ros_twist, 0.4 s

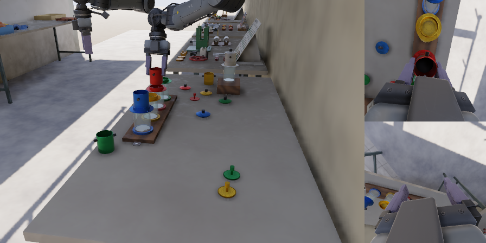R 463 5 241, 0 0 -100, 0 -100 0, 94. L 228 196 165, 18 29 -94, 85 -52 0, 52. Base. Camera 544 1311 469, -33 -85 -41, -93 36 0

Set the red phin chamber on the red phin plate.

right_twist: {linear: {x: 0.000, y: 0.000, z: 0.000}, angular: {x: 0.00, y: 0.00, z: 0.00}}
right_gripper: {position: 0.094}
left_twist: {linear: {x: 0.000, y: -0.002, z: -0.008}, angular: {x: 0.00, y: 0.00, z: 0.00}}
left_gripper: {position: 0.044}
cmd_vel: {linear: {x: 0.000, y: 0.000}, angular: {z: 0.000}}
